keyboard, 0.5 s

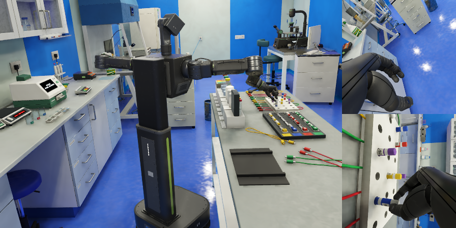R 647 551 1798, 41 75 -52, 83 -7 55, 2, tips 13 28 104, 13 48 105, 6 38 54, -9 35 48, -18 34 44. L -285 480 2263, -1 100 0, 10 0 -99, 36, tips 13 -15 105, 20 -64 105, 6 -64 105, -8 -34 55, -18 -33 50. Base. Camera 614, -2 32 95, 100 6 0

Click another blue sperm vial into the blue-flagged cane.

R> a1 f6 x2
